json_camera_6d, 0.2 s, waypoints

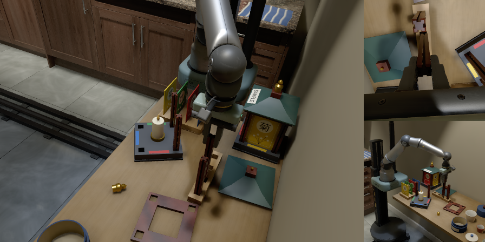R 76 50 720, -8 75 65, -91 -32 26, 18. Camera 686, 8 -75 -65
{"arm": {"position": [0.076, 0.050, 0.720], "rotation": [-0.404, 0.575, -0.711, -0.911, -0.320, 0.259], "gripper": 0.018}}

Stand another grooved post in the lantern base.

{"arm": {"position": [0.057, 0.026, 0.710], "rotation": [-0.364, 0.589, -0.722, -0.928, -0.294, 0.228], "gripper": 0.012}}
